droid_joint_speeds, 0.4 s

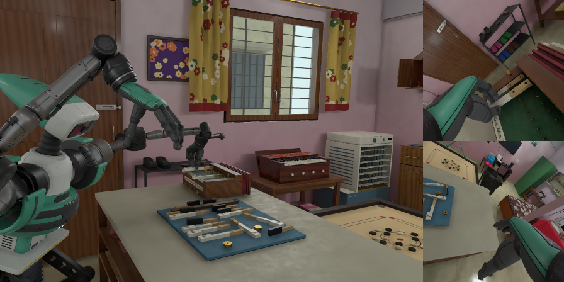R joints 143 56 -75 98 -87 105 -138, 482 -240 359, 0 0 -100, 100 0 0, 96, tips 15 -12 123, 21 106 124, 4 106 125, -13 107 122, -28 104 102. L joints 137 66 -123 51 65 -105 93, 457 697 107, -9 -5 -99, 50 -87 0, 9, tips 16 -33 125, 24 -58 126, 6 -58 126, -10 -41 59, -22 -41 53. Torso joints 145. Base. Camera 677 -975 466, -8 99 -13, 100 9 2

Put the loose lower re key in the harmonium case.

[0.00, 0.00, 0.00, 0.00, 0.00, 0.00, 0.00, 0.00, 0.000, 0.000, 0.000, 0.000, 0.000, 0.000, 0.000, 0.000, 0.000, 0.000, 0.000, 0.000, 0.000, 0.000, 0.000, -0.03, 0.01, 0.01, 0.02, 0.01, 0.02, 0.03, 1.00, 0.000, 0.000, 0.000, 0.000, 0.000, 0.000, 0.000, 0.000, 0.000, 0.000, 0.000, 0.000, 0.000, 0.000, 0.000, 0.000, 0.000, 0.000, 0.000]
